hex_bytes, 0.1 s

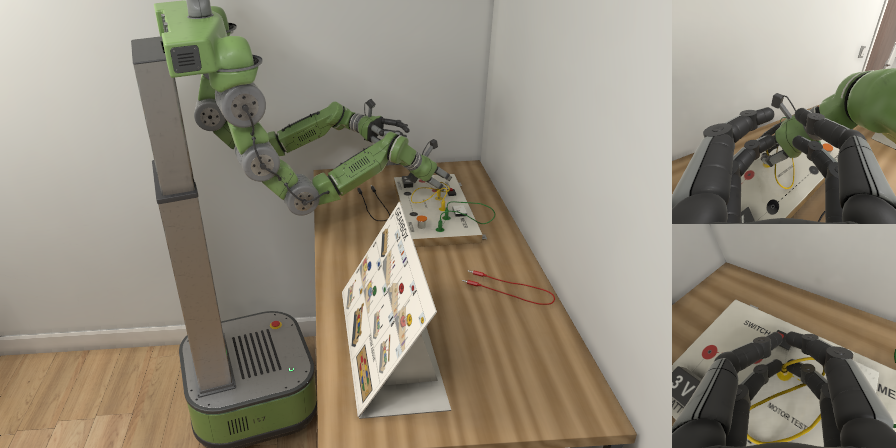R 295 890 1722, 64 66 39, 52 0 -85, 2, tips 18 -9 147, 18 9 147, -18 9 146, -18 -10 147. L 169 747 1752, 80 9 -59, -60 0 -80, 22, tips 19 19 146, 18 -19 146, -18 -19 147, -18 19 147. Base. Camera 980, -2 51 86, 100 5 0

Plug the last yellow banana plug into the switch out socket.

7DD801817800800800FB6800800800800800800800800800800800800800800800800800800D25800800800800800800800800800800800800800800800
